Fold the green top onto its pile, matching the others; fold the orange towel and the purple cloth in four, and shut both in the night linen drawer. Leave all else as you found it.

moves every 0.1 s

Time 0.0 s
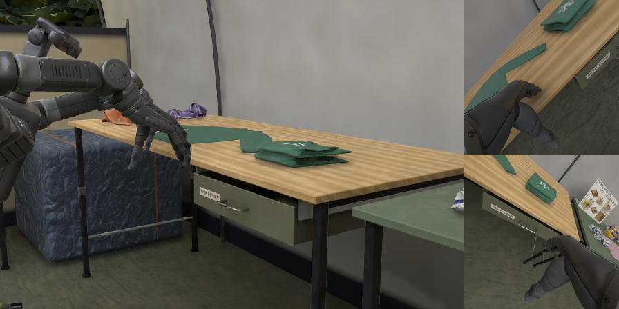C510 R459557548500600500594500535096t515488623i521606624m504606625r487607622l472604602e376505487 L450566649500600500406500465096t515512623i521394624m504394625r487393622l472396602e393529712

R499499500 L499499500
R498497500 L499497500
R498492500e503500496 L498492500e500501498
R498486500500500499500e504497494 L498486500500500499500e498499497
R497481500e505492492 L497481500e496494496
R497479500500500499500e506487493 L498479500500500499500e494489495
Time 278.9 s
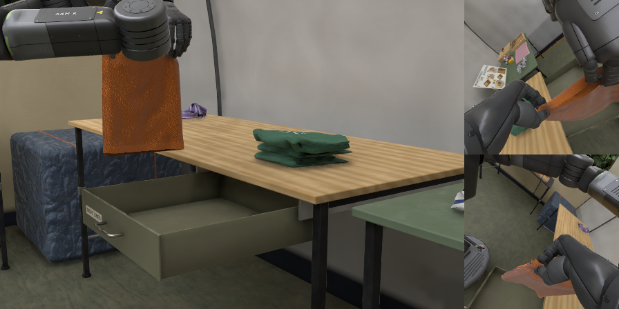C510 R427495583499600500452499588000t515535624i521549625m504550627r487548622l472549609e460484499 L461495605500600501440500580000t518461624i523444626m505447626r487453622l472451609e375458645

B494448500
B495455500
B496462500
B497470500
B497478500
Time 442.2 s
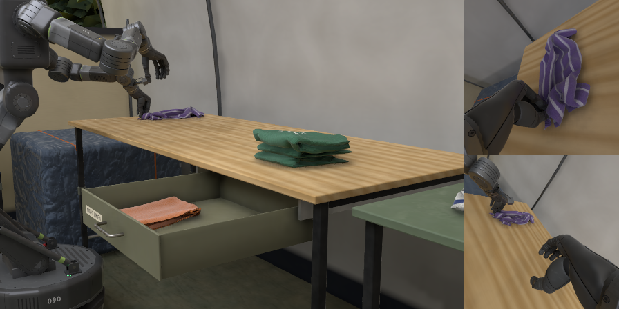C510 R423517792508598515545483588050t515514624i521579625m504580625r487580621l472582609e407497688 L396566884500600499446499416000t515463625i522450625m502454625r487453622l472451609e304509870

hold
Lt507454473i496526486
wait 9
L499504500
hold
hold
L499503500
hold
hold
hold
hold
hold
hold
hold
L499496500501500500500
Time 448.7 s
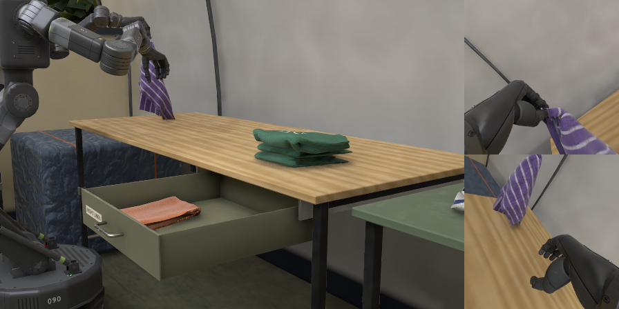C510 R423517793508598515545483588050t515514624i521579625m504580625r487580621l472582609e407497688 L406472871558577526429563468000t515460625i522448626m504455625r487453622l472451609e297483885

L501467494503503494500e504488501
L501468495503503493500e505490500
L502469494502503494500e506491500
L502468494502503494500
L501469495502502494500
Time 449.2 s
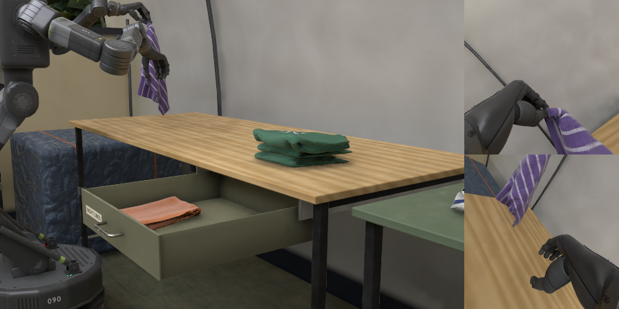C510 R423517793508598515545483588050t515514624i521579625m504580625r487580621l472582609e407497688 L408455868567570526435572475000t515460625i522448626m504455624r487453622l472451609e300477885

L500480497502501496500
hold
hold
hold
hold
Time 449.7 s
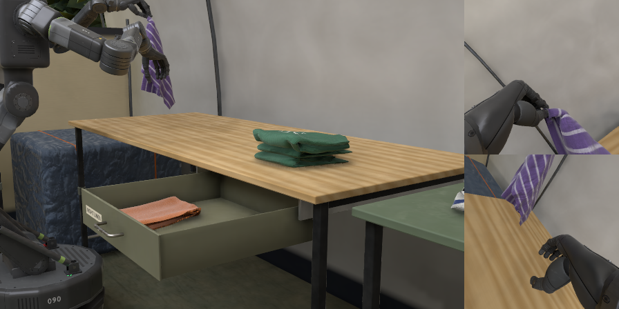C510 R423517793508598515545483588050t515514624i521579625m504580625r487580621l472582609e407497688 L408450867569567527437574477000t515460625i522448626m504455624r487453622l472451609e301476885

hold
hold
hold
hold
hold
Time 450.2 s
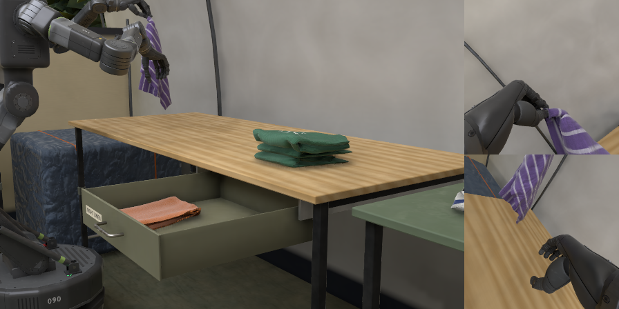C510 R423517793508598515545483588050t515514624i521579625m504580625r487580621l472582609e407497688 L408450867569567527437574477000t515460625i522448626m504455624r487453622l472451609e301476885

hold
hold
hold
hold
hold
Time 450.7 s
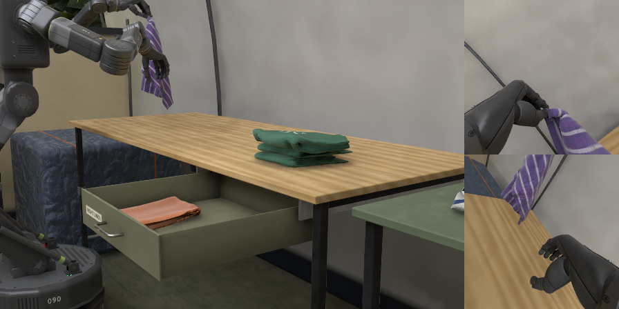C510 R423517793508598515545483588050t515514624i521579625m504580625r487580621l472582609e407497688 L408450867569567527437574477000t515460625i522448626m504455624r487453622l472451609e301476885

hold
hold
hold
hold
hold
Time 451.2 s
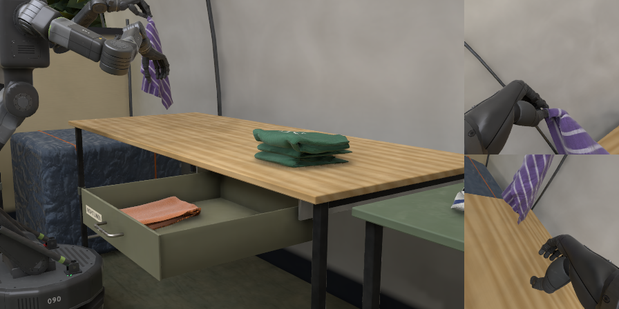C510 R423517793508598515545483588050t515514624i521579625m504580625r487580621l472582609e407497688 L408450867569567527437574477000t515460625i522448626m504455624r487453622l472451609e301476885

hold
hold
hold
hold
hold
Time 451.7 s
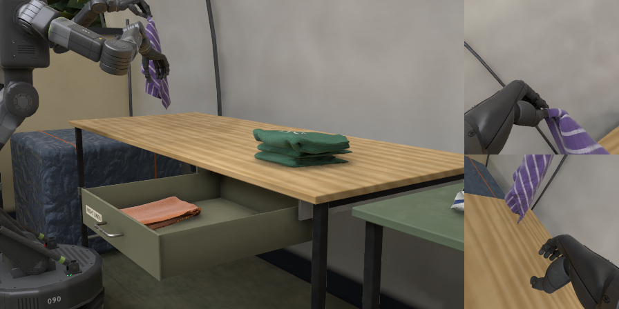C510 R423517793508598515545483588050t515514624i521579625m504580625r487580621l472582609e407497688 L408450867569567527437574477000t515460625i522448626m504455624r487453622l472451609e301476885

hold
hold
hold
hold
hold
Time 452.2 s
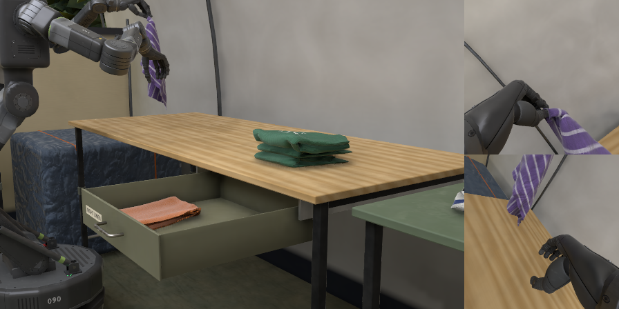C510 R423517793508598515545483588050t515514624i521579625m504580625r487580621l472582609e407497688 L408450867569567527437574477000t515460625i522448626m504455624r487453622l472451609e301476885

hold
hold
hold
hold
hold
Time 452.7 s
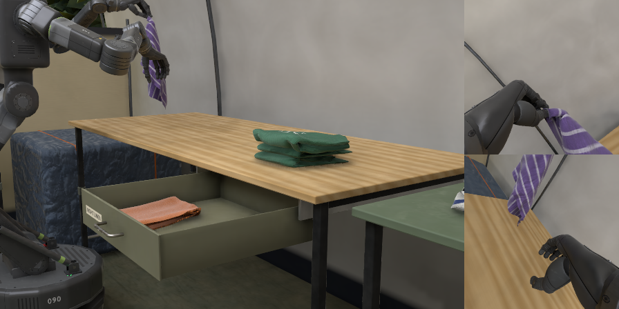C510 R423517793508598515545483588050t515514624i521579625m504580625r487580621l472582609e407497688 L408450867569567527437574477000t515460625i522448626m504455624r487453622l472451609e301476885

hold
hold
hold
hold
hold
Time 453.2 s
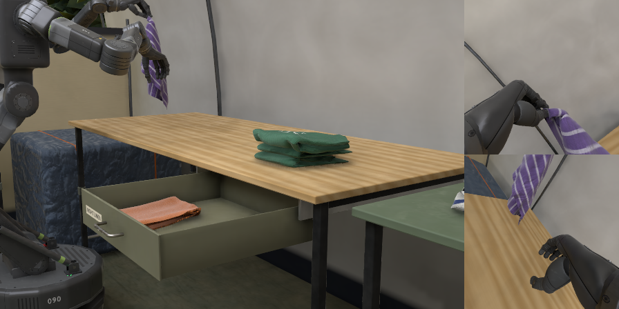C510 R423517793508598515545483588050t515514624i521579625m504580625r487580621l472582609e407497688 L408450867569567527437574477000t515460625i522448626m504455624r487453622l472451609e301476885

hold
hold
hold
hold
hold
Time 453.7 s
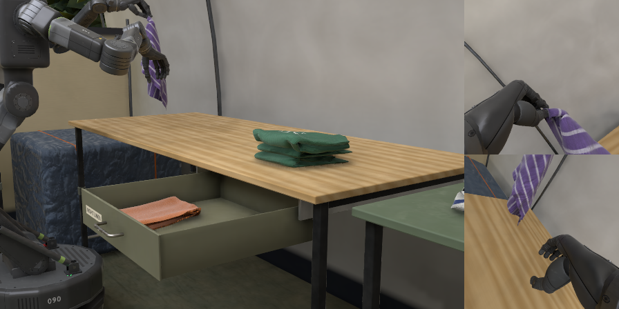C510 R423517793508598515545483588050t515514624i521579625m504580625r487580621l472582609e407497688 L408450867569567527437574477000t515460625i522448626m504455624r487453622l472451609e301476885

hold
hold
hold
hold
hold
hold
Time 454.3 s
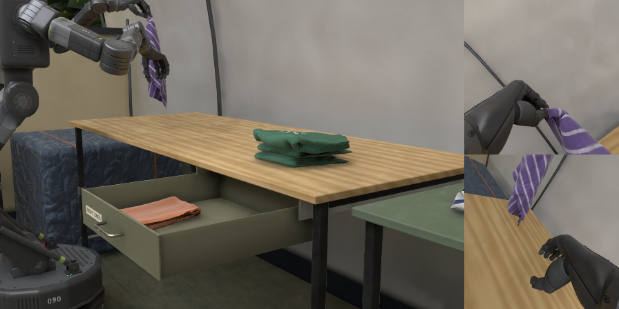C510 R423517793508598515545483588050t515514624i521579625m504580625r487580621l472582609e407497688 L408450867569567527437574477000t515460625i522448626m504455624r487453622l472451609e301476885

hold
hold
hold
hold
hold
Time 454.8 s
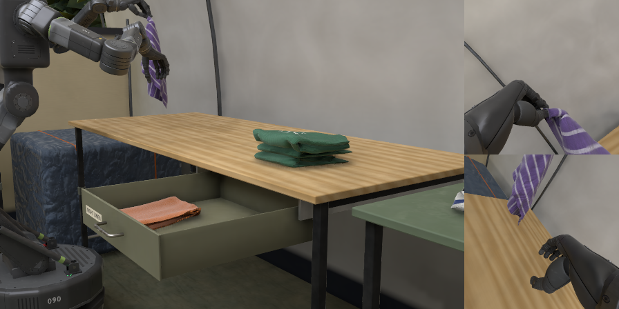C510 R423517793508598515545483588050t515514624i521579625m504580625r487580621l472582609e407497688 L408450867569567527437574477000t515460625i522448626m504455624r487453622l472451609e301476885

hold
hold
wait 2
B500495500
B500486500
L500498497 B500475500
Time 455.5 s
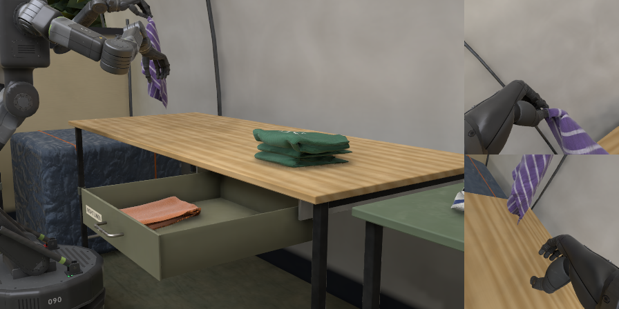C510 R424517791508599515545483588050t515514624i521579625m504580625r487580621l472582609e408497686 L409450866570567526438574476000t515460625i522448626m504455624r487453622l472451609e302476883

B500465500
B500457500
B501450500
B501444500
B501439501
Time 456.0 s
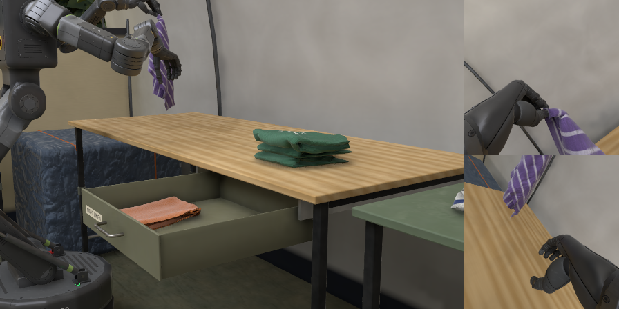C510 R437517771508598515545483588050t515514624i521579625m504580625r487580621l472582609e421497667 L422450846569567527437574477000t515460625i522448626m504455624r487453622l472451609e315476863

B500437501
B500435500
B500437500
B500439500
B500443500
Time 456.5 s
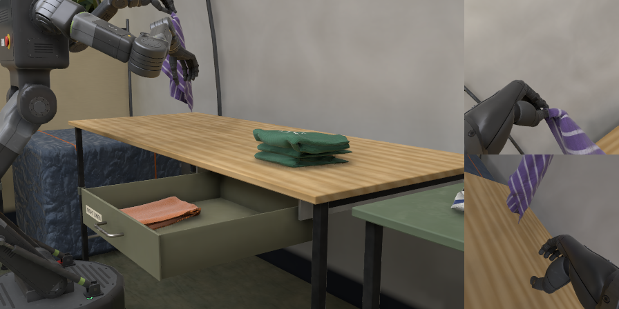C510 R455517743508598516545482588050t515514624i521579625m504580625r487580621l472582609e439497639 L440450817569567527437574477000t515460625i522448626m504455624r487453622l472451609e333476835

B500448500
B501455501
B501464500
B500473500
B500483500
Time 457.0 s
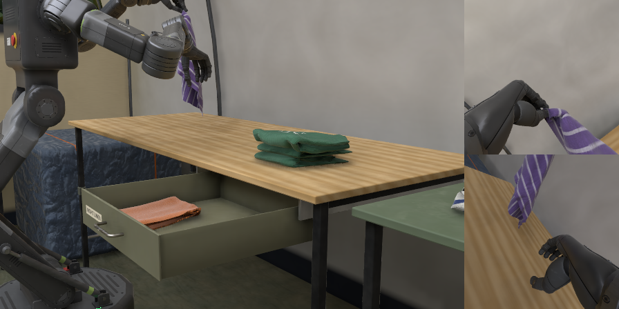C510 R468517723508598516545483588050t515514624i521579625m504580625r487580621l472582609e452497621 L453450798569567527437574477000t515460625i522448626m504455624r487453622l472451609e345476816

hold
hold
hold
B500499500
hold
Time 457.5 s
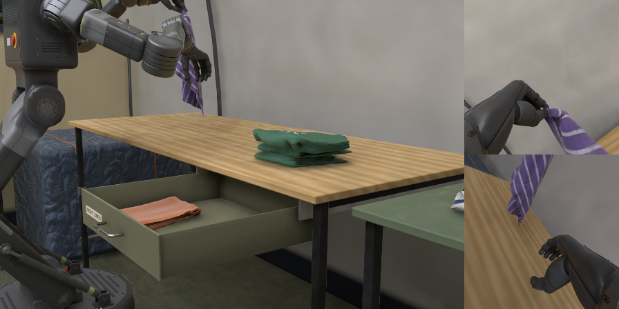C510 R468517724508599515545483588050t515514624i521579625m504580625r487580621l472582609e453497619 L453450798569567527437574476000t515460625i522448626m504455624r487453622l472451609e346476815

hold
hold
hold
R499501497 L506500495500498500500
R500504494 L514501488500496500500
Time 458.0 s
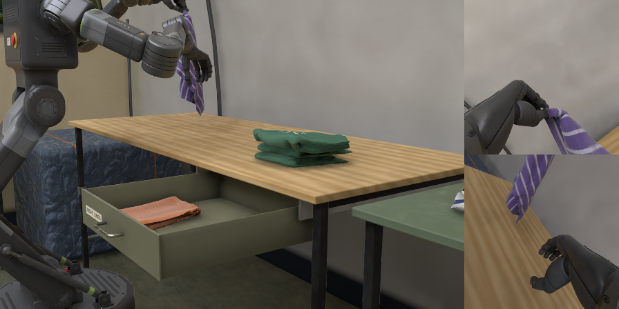C510 R468518722508598515545483588050t515514624i521579625m504580625r487580621l472582609e453497618 L455450796569567528438574476000t515460625i522448626m504455624r487453622l472451609e348476814

R501506491500499500500 L520501483500496500500
R501506490 L520501483500496500500
R500506491 L519501484500495499500
R500505492500499500500 L518501485500495499500
R500505492 L518501486500495500500
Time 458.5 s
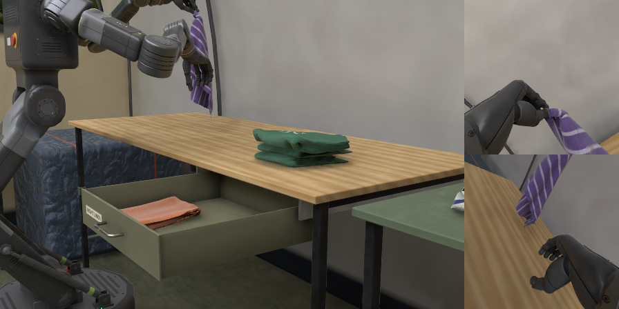C510 R469521718508599515543483589050t515514624i521579625m504580625r487580621l472582609e451497613 L466452788566567533440574470000t515460625i522448626m504455624r487453622l472451609e362477807

R500505492 L518502486500495500500
R500506492 L518501485500496500500e522497485
R500505492500499500500 L519502485500496500500e522495484
R500505492 L519501486500495499500e522495483
R500506492 L518502485500495499500
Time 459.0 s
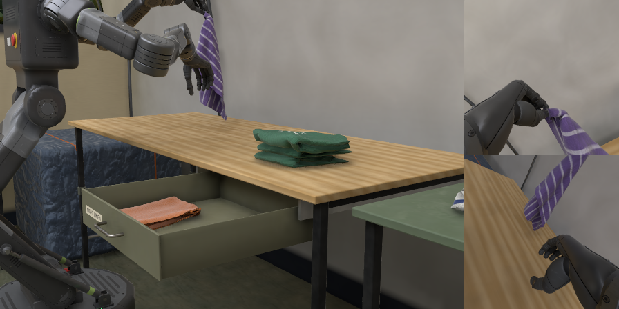C510 R470525714507599515542483589050t515514624i521579625m504580625r487580621l472582609e449496608 L477453781564567539443574465000t515460625i522448626m504455624r487453622l472451609e374475799

R500506492500499500500 L518501485500496500500
R500505492 L518501485500496500500
R500505492 L518501486500495499500
R500505492 L518502486500495499500
R500505492500499500500 L518501486500496500500
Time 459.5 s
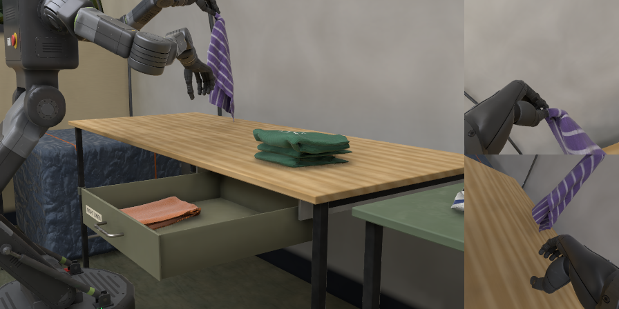C510 R471528709507599516541483589050t515514624i521579625m504580625r487580621l472582609e446495603 L487455774560567544446574461000t515460625i522448626m504456624r487453622l472451609e385474788

R500506492 L518501486500496500500
R500506492 L517502487500496500500
R499506493500499500500 L515504487500496500500e513494479
R499506493 L514505487500497499500e512492481
R500506492500499499500 L514505488500497499500e511491481
